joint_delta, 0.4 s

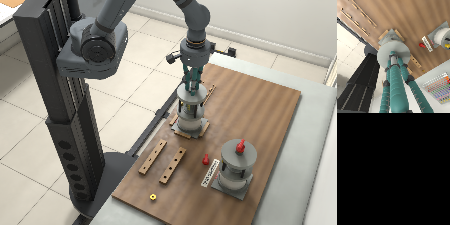R joints 60 -73 24 121 -10 41 -68, 442 -63 218, 0 0 -100, 94 -34 0, 24. Torso joints 907. Base. Camera 482 -1013 1070, -9 69 -72, 99 13 0

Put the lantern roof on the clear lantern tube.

R534461535484507477511492 B500500500
